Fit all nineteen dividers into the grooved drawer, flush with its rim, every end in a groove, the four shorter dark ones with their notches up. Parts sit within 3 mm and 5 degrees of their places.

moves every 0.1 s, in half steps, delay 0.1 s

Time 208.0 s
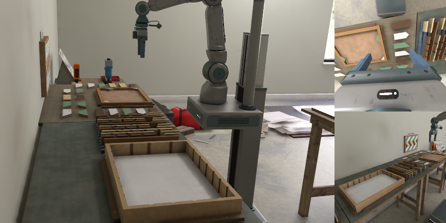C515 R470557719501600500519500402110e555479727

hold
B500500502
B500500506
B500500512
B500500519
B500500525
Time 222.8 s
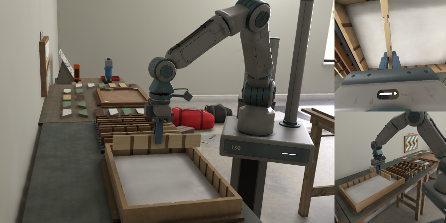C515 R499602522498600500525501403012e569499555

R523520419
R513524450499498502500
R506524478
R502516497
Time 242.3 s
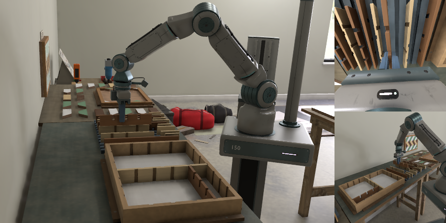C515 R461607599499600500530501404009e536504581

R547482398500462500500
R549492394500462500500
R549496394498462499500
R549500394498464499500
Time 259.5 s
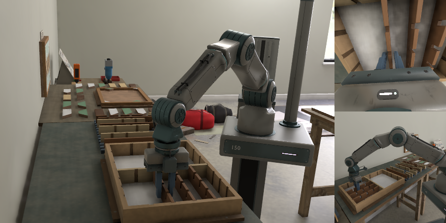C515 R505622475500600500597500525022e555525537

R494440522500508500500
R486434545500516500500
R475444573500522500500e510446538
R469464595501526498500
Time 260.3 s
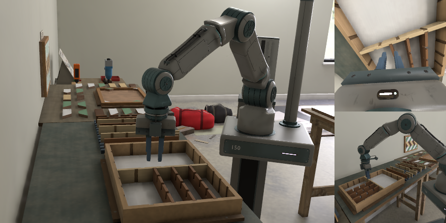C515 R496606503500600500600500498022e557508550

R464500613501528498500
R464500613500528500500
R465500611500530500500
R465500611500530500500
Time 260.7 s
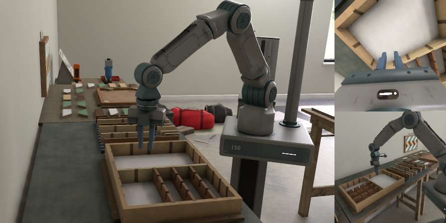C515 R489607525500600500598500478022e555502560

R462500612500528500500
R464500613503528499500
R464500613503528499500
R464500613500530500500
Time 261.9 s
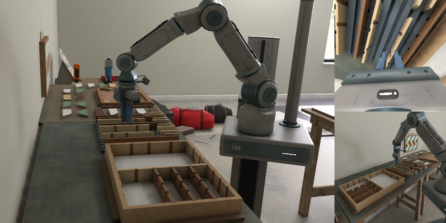C515 R466607594501600500567499426022e540501582

R465500611500528500500
R465500614500528500500
R464500613502528501500
R465500611502530501500
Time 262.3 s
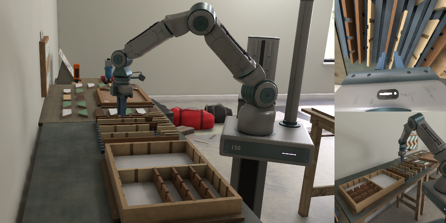C515 R458607616501600500551499414022e532505590

R465504611500530500500
R465508609500528500500
R470516593500524500500
R477522572500520500500
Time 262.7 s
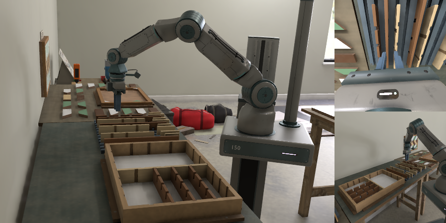C515 R451608639501600500532500405022e523513600

R486526540502512501500
R496526516e486520501
R500516500
hold
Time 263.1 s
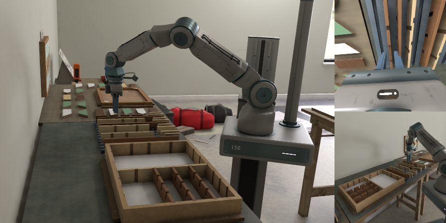C515 R448613646501600500525500403022e518519605

hold
hold
hold
R500512500499500502500
R501526503
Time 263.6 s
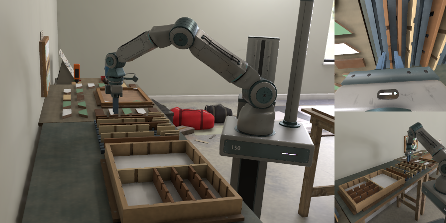C515 R448613646501600501525500403022e518519605

R501536503
R499536502
R500532500
R501524498
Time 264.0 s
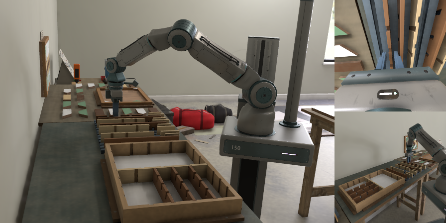C515 R448619646500600500525500403022e516522606

R501514498
R500506500
hold
R500500500499500502479
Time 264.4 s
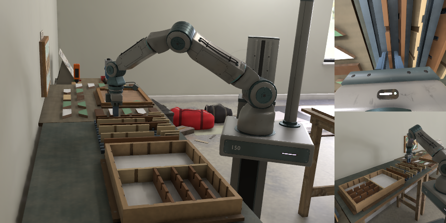C515 R448623646500600500525500403022e515523606

hold
hold
hold
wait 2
R500480500
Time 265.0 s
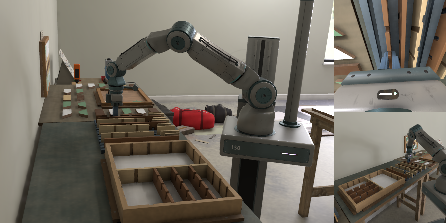C515 R448623646500600500525500403009e515523606

R500456500
R502426497500498500500
R502412488500496500500
R511422453500486500500
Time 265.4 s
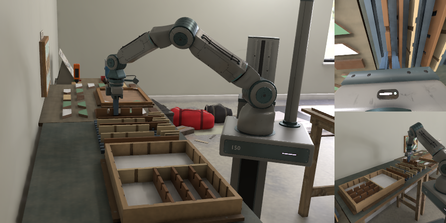C515 R448612646499600500526500403009e518519606

R520446420501478498500
R526470393499472497500
R529484385498470499500
R528494382498470499500e541468445
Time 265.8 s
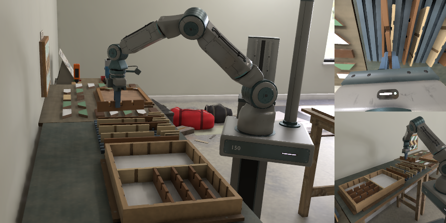C515 R452602629500600500541500409009e526510599

R529496381500470500500e538474446
R528500382500470500500e538478450
R528500382500470500500
R528500382498472499500
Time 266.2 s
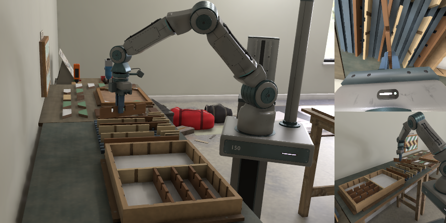C515 R458602605500600499559500420009e534504588

R528498382498470499500
R529500385500470500500
R528498382499470502500
R529500381498472499500
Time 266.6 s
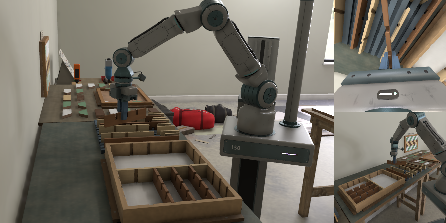C515 R464602582500600499575500434009e541501581

R528500382498472499500
R527500384500470500500
R528500382499470502500
R528500382499470502500
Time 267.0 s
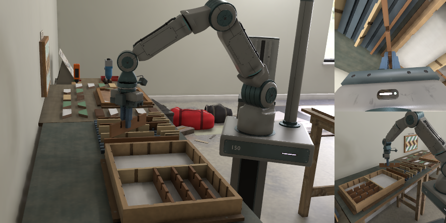C515 R470602558500600499587499451009e545501573

R528500382498470499500
R530500383498470499500
R530498383500470500500
R528498382499472502500e512522451
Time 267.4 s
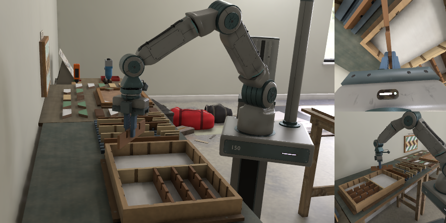C515 R476602534501600498595499470009e548503566

R528500382499472502500
R528500382497470501500
R530500383498470499500
R530500383500470500500
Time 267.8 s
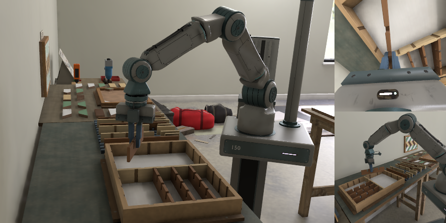C515 R482602510501600497600499491009e550508556

R528502382500470500500
R528504382499470502500
R528508387497472501500
R525514399497474501500
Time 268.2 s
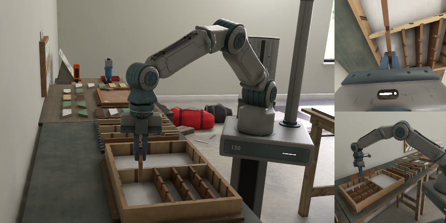C515 R488602486501600498599500512009e550517546

R521518418498478499500
R511524449500486500500
R504524477
R500516496499498502500
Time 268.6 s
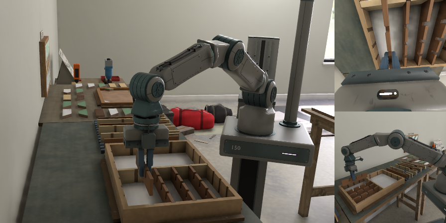C515 R492607472501600498597499524009e548529538

hold
hold
hold
hold
hold
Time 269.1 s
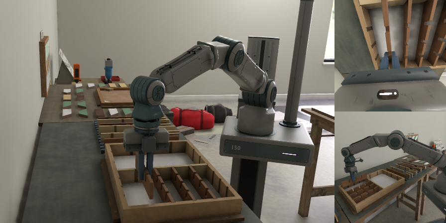C515 R492608472501600497597500525009e548530538

hold
R500508500
R500516500
R500520500
R500516500
R499510502
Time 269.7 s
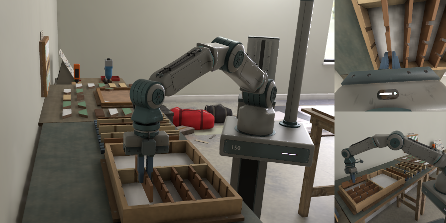C515 R492610472501600497597500525009e548531537

R501508503
R501506503503500499500
R500508500504500500500
R500516500504500500500
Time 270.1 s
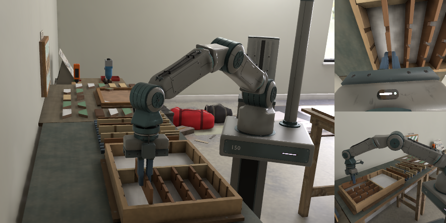C515 R492612472501600498597500525009e548532537

R501522498
R501526498
R500528500
R500528500
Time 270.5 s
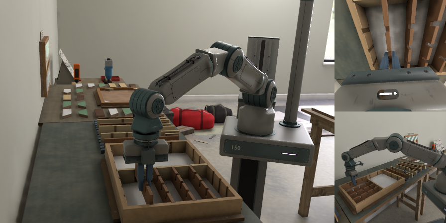C515 R492616472501600500597499525009e547534536

R500522500
R500516500
R500510500
hold
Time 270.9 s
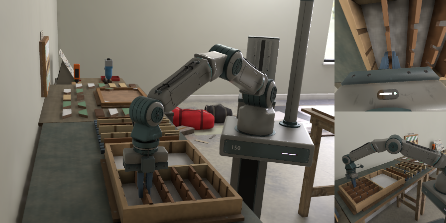C515 R492621472501600500597499525009e547536535

hold
hold
R500502500500500500513
hold
hold
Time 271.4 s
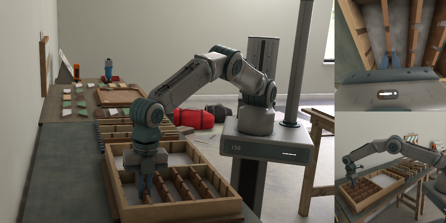C515 R492622472501600500597500525010e547537535

hold
R500488500
R500468500
R500448512500506500500
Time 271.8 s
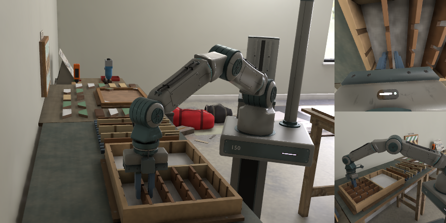C515 R492621472501600500597499525022e547537535

R498436531500518500500
R496440555500530500500
R493456577500538500500e524426534
R493476593500540500500e525430537
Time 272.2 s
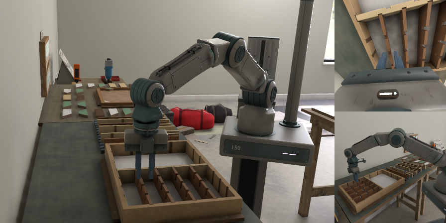C515 R491609479500600499599500511022e549527539

R494488600500542500500
R493494602501542498500
R492496599501542498500
R492500599501542498500
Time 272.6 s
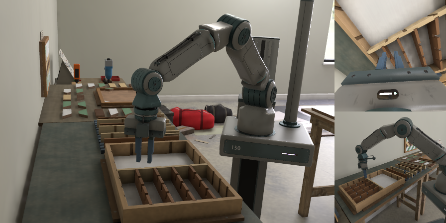C515 R490607499500600499598499481022e553514547

R492500599500542500500
R491500601502542501500
R494500600502542501500
R494500600501542498500
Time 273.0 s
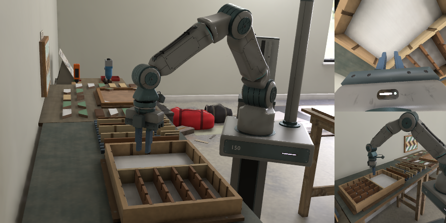C515 R488607520500600500588500453022e555506555

R494500600501542498500
R492500599501540498500
R492498599500540500500
R491500601500542500500
